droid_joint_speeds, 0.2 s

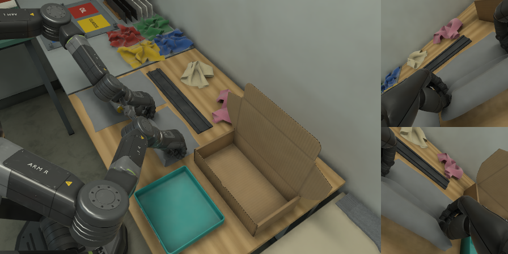R joints 62 54 -92 105 29 -55 73, 482 -239 20, 2 0 -100, 100 0 2, 0, tips 15 44 122, 21 58 126, 4 55 125, -12 55 121, -28 56 110. L joints 75 7 -108 86 35 -71 98, 483 -51 20, 2 0 -100, -100 0 -2, 0, tips 15 -43 122, 20 -58 126, 4 -54 124, -13 -55 121, -28 -57 109. Torso joints 381. Base. Camera 211 -774 841, 36 55 -76, 84 -55 0

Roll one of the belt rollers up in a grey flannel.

[0.01, -0.02, 0.01, -0.04, 0.03, 0.01, -0.03, 0.87, 0.000, -0.027, 0.005, 0.004, 0.013, 0.000, -0.002, 0.018, -0.001, 0.000, 0.021, -0.001, 0.001, 0.007, 0.000, 0.00, -0.01, 0.01, -0.03, 0.01, 0.02, -0.02, 0.87, -0.002, 0.029, 0.005, 0.004, -0.014, 0.000, 0.000, -0.017, 0.004, 0.000, -0.012, 0.000, 0.000, -0.011, 0.000, 0.000, 0.000, 0.000, 0.00]
